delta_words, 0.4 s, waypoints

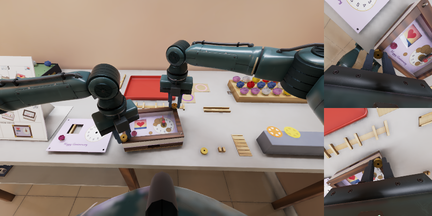R 51 378 413, 0 100 1, 99 0 -14, 22. L -124 377 257, 0 100 0, 82 0 57, 22. Base. Head 0 44. Camera 458, 0 69 72, 100 0 0

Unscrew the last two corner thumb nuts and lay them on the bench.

R left 1 near 2 ccw 47 tipright 1 close 22 L away 1 ccw 47 close 22 B500500500
